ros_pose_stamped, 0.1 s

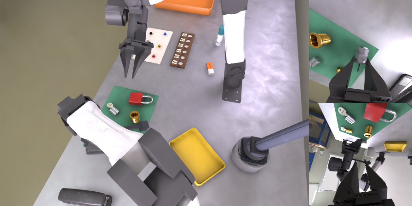R 415 -124 158, -9 85 -53, -86 -33 -38, 21. L 392 65 31, -8 -11 -99, -24 97 -9, 33. Camera 212 270 662, 16 -51 -84, -97 -24 -4
right_pose: {position: {x: 0.4145, y: -0.1241, z: 0.1583}, orientation: {x: -0.768, y: 0.416, z: 0.278, w: 0.400}}
right_gripper: {position: 0.0211}
left_pose: {position: {x: 0.3917, y: 0.0645, z: 0.0314}, orientation: {x: 0.121, y: -0.990, z: 0.050, w: 0.045}}
left_gripper: {position: 0.0327}

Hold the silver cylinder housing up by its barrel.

right_pose: {position: {x: 0.4146, y: -0.1241, z: 0.1582}, orientation: {x: -0.768, y: 0.416, z: 0.278, w: 0.400}}
left_pose: {position: {x: 0.3927, y: 0.0681, z: 0.0423}, orientation: {x: 0.053, y: -0.995, z: 0.089, w: -0.013}}
left_gripper: {position: 0.0227}
